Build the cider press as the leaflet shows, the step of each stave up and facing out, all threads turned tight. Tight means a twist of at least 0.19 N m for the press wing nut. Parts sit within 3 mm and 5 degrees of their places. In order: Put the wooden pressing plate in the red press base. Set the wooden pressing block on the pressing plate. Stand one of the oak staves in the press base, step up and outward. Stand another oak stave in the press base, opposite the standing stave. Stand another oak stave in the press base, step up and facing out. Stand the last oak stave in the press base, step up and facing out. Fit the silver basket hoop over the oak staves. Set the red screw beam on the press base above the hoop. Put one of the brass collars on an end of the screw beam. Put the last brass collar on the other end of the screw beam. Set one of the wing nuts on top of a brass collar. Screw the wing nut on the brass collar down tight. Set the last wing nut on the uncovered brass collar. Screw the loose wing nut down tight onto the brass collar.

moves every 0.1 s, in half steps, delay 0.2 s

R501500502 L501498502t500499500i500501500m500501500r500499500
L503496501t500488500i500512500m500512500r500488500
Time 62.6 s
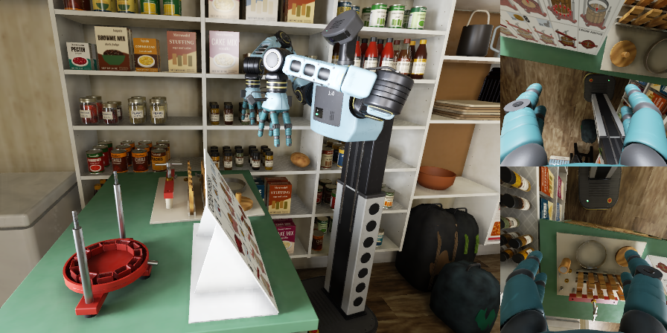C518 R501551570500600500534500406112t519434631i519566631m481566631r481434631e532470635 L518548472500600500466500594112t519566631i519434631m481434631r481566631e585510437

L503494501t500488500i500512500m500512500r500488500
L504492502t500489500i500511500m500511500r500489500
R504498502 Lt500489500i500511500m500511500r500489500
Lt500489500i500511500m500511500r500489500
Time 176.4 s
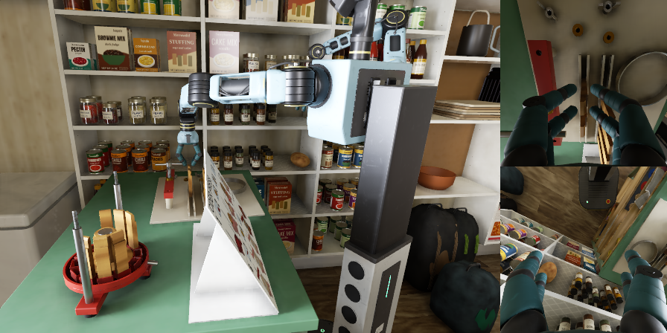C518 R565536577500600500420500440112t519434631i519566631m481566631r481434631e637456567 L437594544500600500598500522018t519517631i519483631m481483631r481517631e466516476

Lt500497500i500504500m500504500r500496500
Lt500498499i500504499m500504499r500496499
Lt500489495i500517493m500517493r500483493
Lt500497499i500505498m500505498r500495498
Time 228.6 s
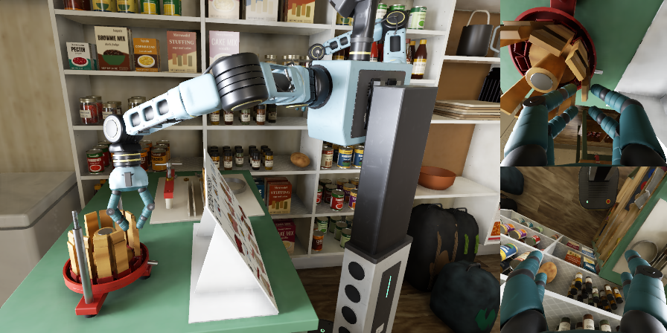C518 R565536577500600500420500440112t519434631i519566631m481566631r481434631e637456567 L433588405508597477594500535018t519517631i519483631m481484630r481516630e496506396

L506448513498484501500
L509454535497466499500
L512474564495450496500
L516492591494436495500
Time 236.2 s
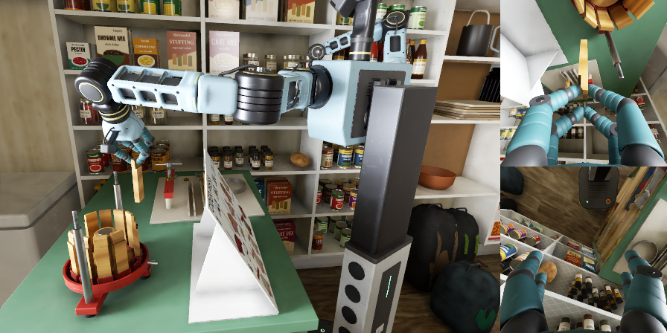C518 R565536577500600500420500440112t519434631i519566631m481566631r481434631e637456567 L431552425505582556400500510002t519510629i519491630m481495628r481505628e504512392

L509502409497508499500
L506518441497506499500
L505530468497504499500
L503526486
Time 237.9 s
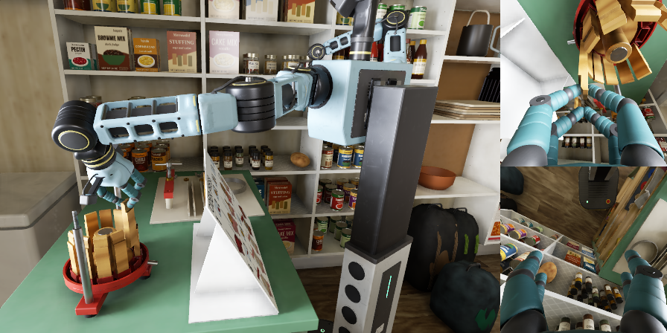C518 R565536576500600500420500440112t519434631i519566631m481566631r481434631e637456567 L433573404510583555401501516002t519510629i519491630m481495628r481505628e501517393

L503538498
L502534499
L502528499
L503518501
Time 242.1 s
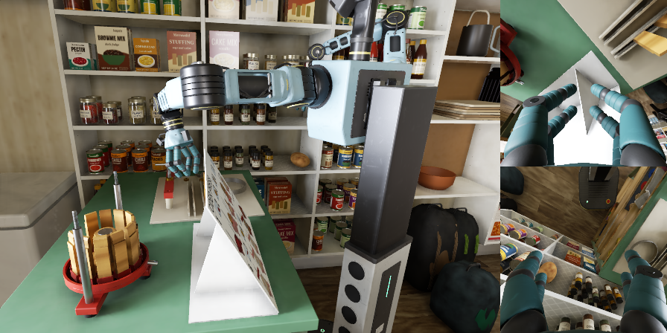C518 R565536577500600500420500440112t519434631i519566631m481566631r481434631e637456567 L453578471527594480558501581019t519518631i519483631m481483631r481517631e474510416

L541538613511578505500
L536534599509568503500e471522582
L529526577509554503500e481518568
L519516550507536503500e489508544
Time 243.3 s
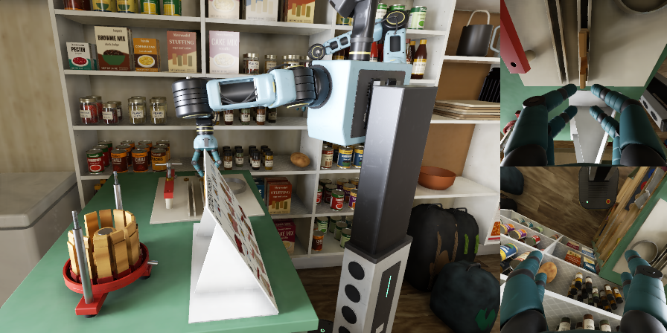C518 R565536577500600500420500440112t519434631i519566631m481566631r481434631e637456567 L462589501505597476598500522019t519518631i519483631m481483631r481517631e464518439

L501532497
L501534497t500495500i500505500m500505500r500494500
L502526499
L502516499t500495500m500505500r500494500
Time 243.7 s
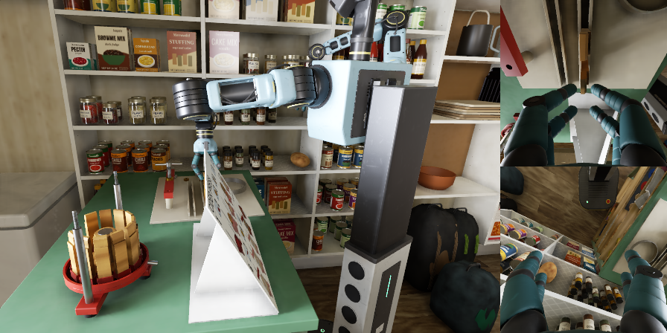C518 R565536577500600500420500440112t519434631i519566631m481566631r481434631e637456567 L462593501505597476598500522018t519517631i519483631m481483631r481517631e464519440

Lt500499500i500501500m500501500r500498500
Lt500493497i500512495m500512495r500488495
Lt500498500i500503500m500502500r500499500
Lt500493497i500511495m500511495r500488495
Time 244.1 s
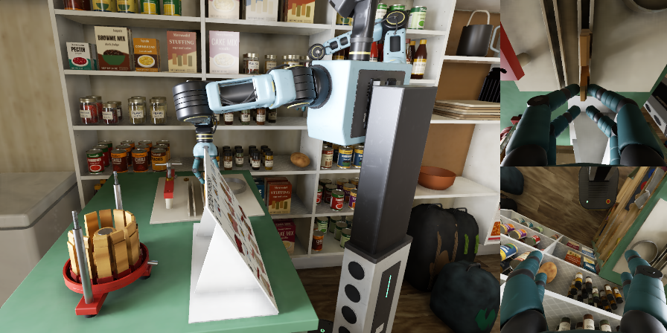C518 R565536577500600500420500440112t519434631i519566631m481566631r481434631e637456567 L462596501505597476598500522009t519512631i519487631m481488631r481511631e464520441

Lt500485493i500521489m500519489r500480489
Lt500482490i500527484m500524485r500475484
L503490498t500485492i500523487m500520488r500480487
L503474498t500485493r500480488
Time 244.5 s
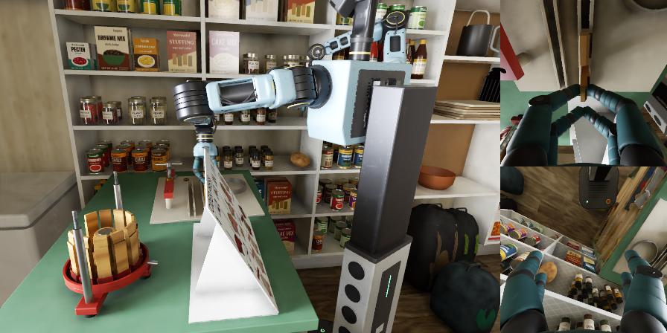C518 R565536577500600500420500440112t519434631i519566631m481566631r481434631e637456567 L462596501505597476598500522003t519510630i519490630m481494629r481504629e464520441

L503448498500490500500i500524487m500521488
L501420497500468500500i500524486r500479487
L497400485500448500500
L494396466500432500500
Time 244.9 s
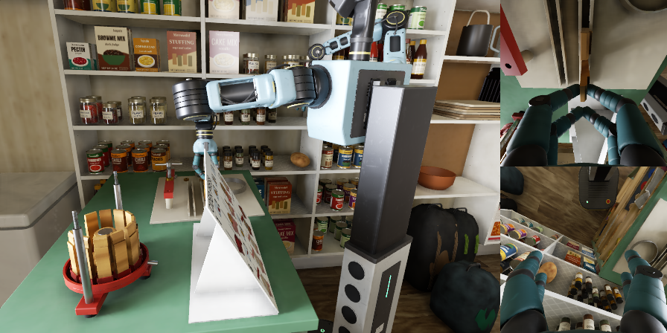C518 R565536577500600500420500440112t519434631i519566631m481566631r481434631e637456567 L462591501506597476597500525003t519509630i519490630m481494629r481504629e464519440

L487408441500424500500i500523487m500520488r500480488
L480428417501420497500
L476448400501418497500
L472462391499418498500
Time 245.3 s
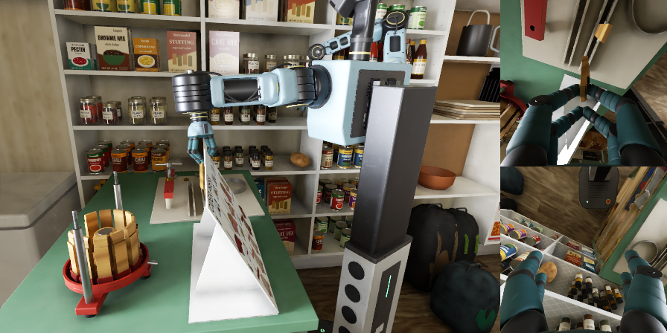C518 R565536577500600500420500440112t519434631i519566631m481566631r481434631e637456567 L460574495514597481581500559003t519509630i519490630m481494629r481504629e466514432

L469470388499418498500
L466472390500418500500
L460474392500420500500t500486493m500519489r500481488e563486426
L454474393500420500500
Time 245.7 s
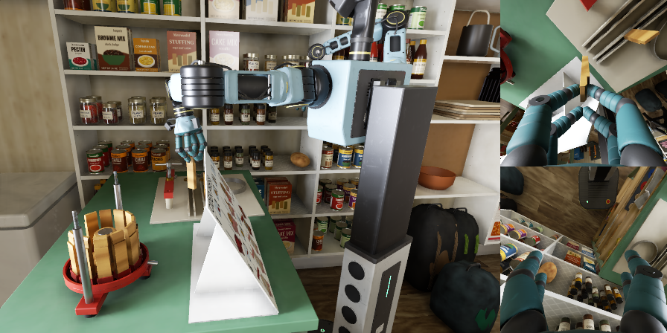C518 R565536576500600500420500440112t519434631i519566631m481566631r481434631e637456567 L455568477522597491544498590003t519509630i519490630m481494629r481504629e475509415

L447474398500420500500
L442474401500420500500
L437474405500420500500
L434474407500420500500
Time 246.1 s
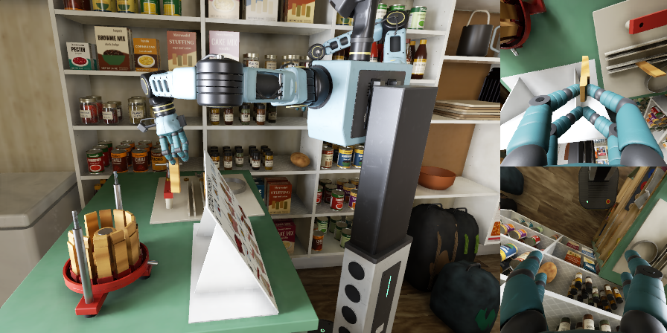C518 R565536577500600500420500440112t519434631i519566631m481566631r481434631e637456567 L447564460524597503498498600003t519510630i519490630m481494629r481504629e485507404

L431474409498420501500
L431474409498420501500e513500491
L429474410498420501500e503500498
L429474410499420503500e500502500
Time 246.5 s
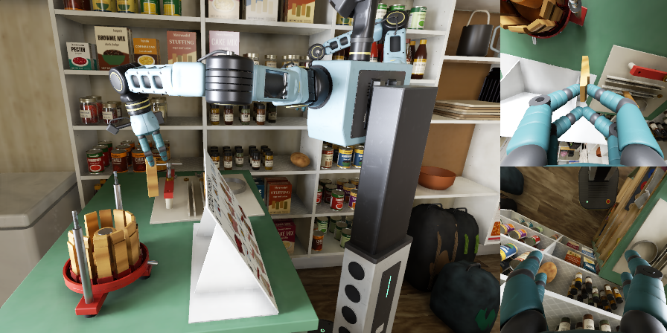C518 R565536577500600500420500440112t519434631i519566631m481566631r481434631e637456567 L435560444521597514453498588003t519510630i519490630m481494629r481504629e491505400

L430474412499418503500e495500503
L430474412499418503500e488502508
L430474412499420503500
L430474412498420501500
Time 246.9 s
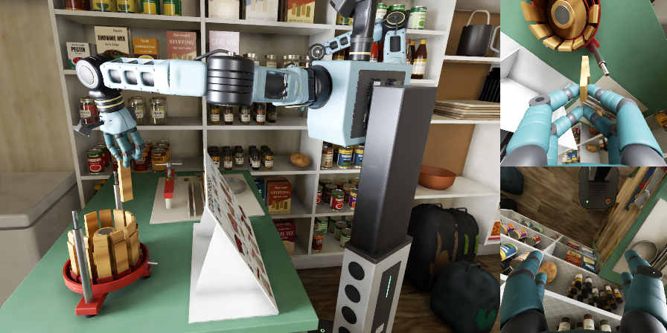C518 R565536577500600500420500440112t519434631i519566631m481566631r481434631e637457567 L423556429512597522418497557003t519510630i519490630m481494629r481504629e491505399

L430474412498420501500
L429474413497420502500
L434486421497424502500
L447504432497430502500
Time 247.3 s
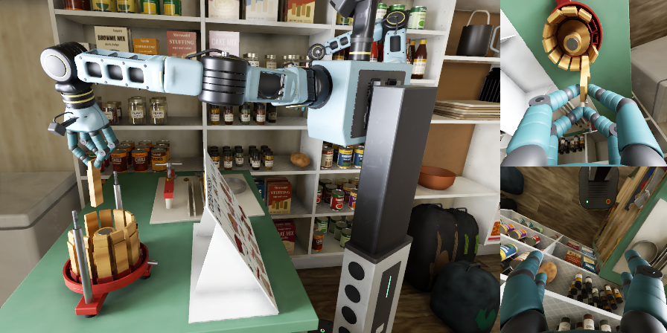C518 R565536577500600500420500440112t519434631i519566631m481566631r481434631e637456567 L410551414501597525401497514003t519510630i519490630m481494629r481504629e487505402

L462524451498442501500
L477536470497452502500
L490536485497468502500
L498522497498482501500
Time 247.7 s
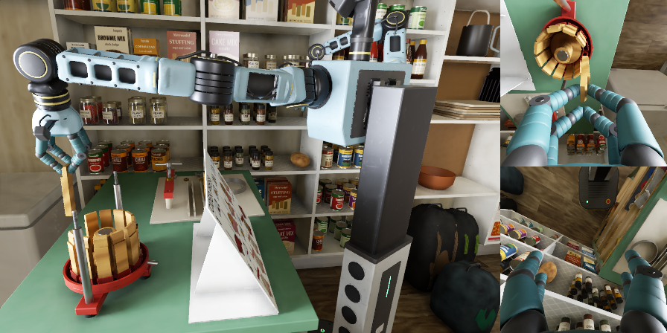C518 R565536577500600500420500440112t519434631i519566631m481566631r481434631e637456567 L401553403491597523403497475003t519510630i519490630m481494629r481504629e481506408

hold
hold
hold
hold
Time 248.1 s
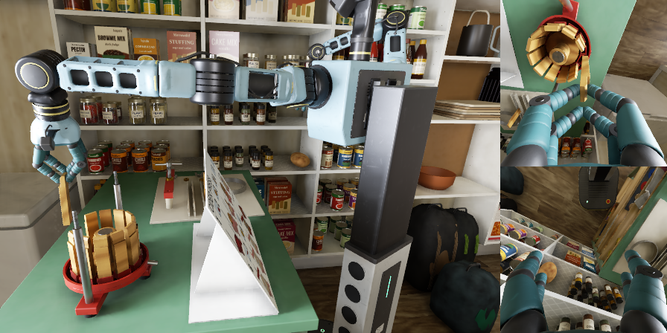C518 R565536577500600500420500440112t519434631i519566631m481566631r481434631e637456567 L400556402488597521407497464003t519510630i519490630m481494629r481504629e481506408

L503510498
L503526498502500499500
L503552498
L503576501
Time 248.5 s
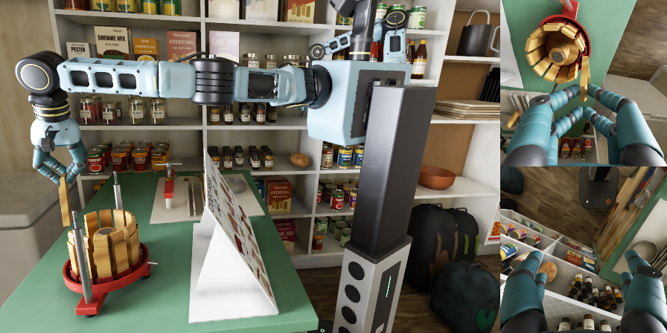C518 R565536577500600500420500440112t519434631i519566631m481566631r481434631e637456567 L400558402488597521407497464003t519510630i519490630m481494629r481504629e481506408

L503592501
L504596499
L503578498
L503554498
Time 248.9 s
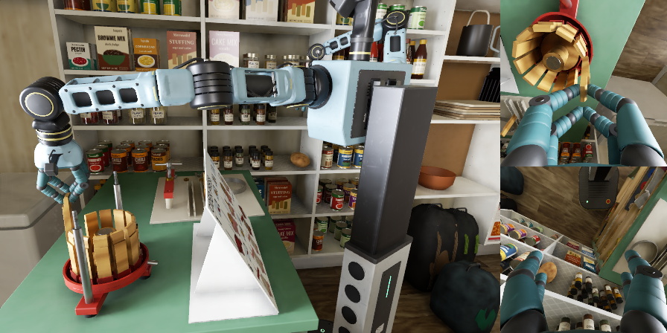C518 R565536577500600500420500440112t519434631i519566631m481566631r481434631e637456567 L399571402489597522407498464003t519510630i519490630m481494629r481504629e480508409

L503528498
hold
hold
hold
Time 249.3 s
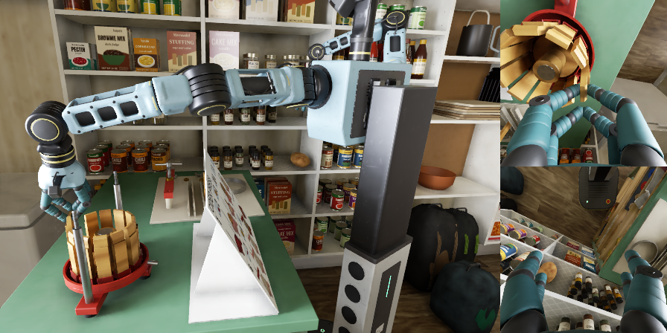C518 R565536577500600500420500440112t519434631i519566631m481566631r481434631e637456567 L399580402489597522407497464003t519510630i519490630m481494629r481504629e478511411

hold
L504506499
L506516501
L506526501
L506528501
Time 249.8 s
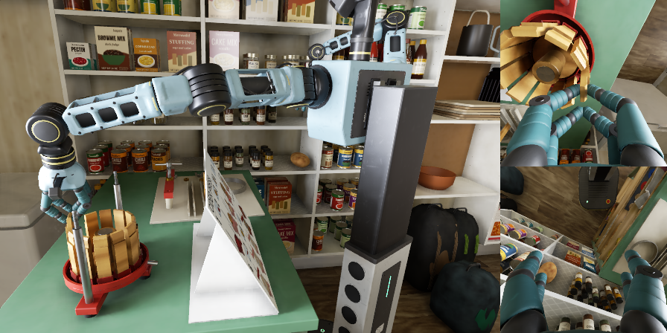C518 R565536577500600500420500440112t519434631i519566631m481566631r481434631e637456567 L399581402489597522407497464003t519510630i519490630m481494629r481504629e478511412

L504528499
L504524499
L504516499
L503508501499500498500
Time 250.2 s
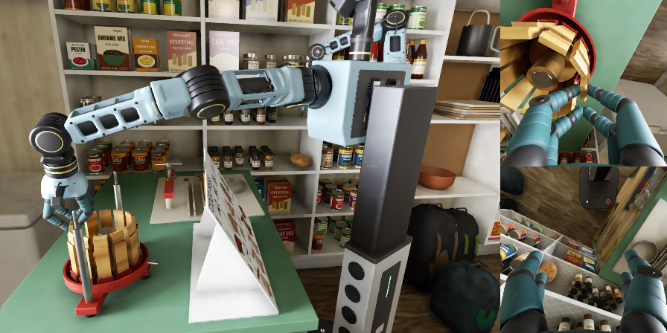C518 R565536577500600500420500440112t519434631i519566631m481566631r481434631e637456567 L400586402489597522407497464003t519510630i519490630m481494629r481504629e476512413

hold
L504498499
hold
hold
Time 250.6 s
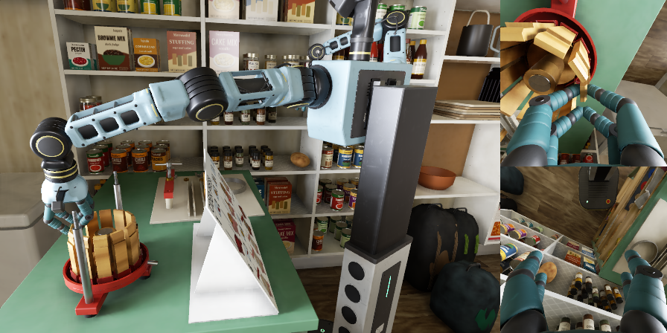C518 R565536577500600500420500440112t519434631i519566631m481566631r481434631e637456567 L400588402490597521407498464003t519510630i519490630m481494629r481504629e475513415

Lt500493497i500513494m500511495r500490495
Lt501500500i500500499m500499500r500499500
Lt500502500i500498500m500498500r500502500
Lt500504500i500496500m500496500r500504500
Lt500504500i500496500m500497500r500504500
Lt500503500i500497500r500503500
